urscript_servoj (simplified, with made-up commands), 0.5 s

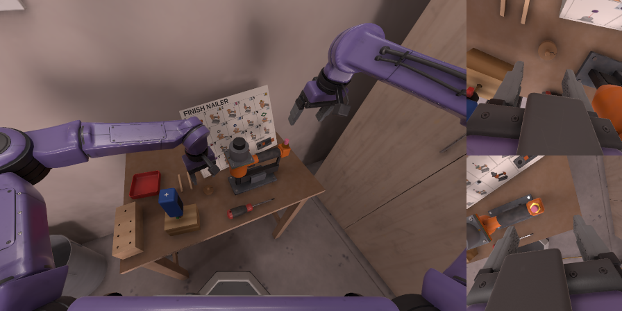R joints 131 48 67 94 -39 -102 63, 553 -228 313, 25 5 -97, 19 -98 0, 84. L joints 111 36 66 108 77 89 -111, 465 110 116, -1 0 -100, 50 -87 0, 60. Torso joints 709. Base. Head 0 49. Camera 128 0 622, 66 0 -76, 0 -100 0
right: servoj([2.2886, 0.8340, 1.1766, 1.6407, -0.6798, -1.7786, 1.0982])
right: rq_move(27)
left: servoj([1.9383, 0.6341, 1.1601, 1.8765, 1.3494, 1.5619, -1.9315])
left: rq_move(91)
set_torso([0.709])
set_base([0.000, 0.000, 0.0000])
set_head([0.0010, 0.8559])

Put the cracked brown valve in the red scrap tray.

right: servoj([2.2879, 0.8346, 1.1766, 1.6411, -0.6804, -1.7778, 1.0978])
left: servoj([1.8655, 0.6041, 1.1485, 1.8582, 1.2991, 1.5045, -2.0338])
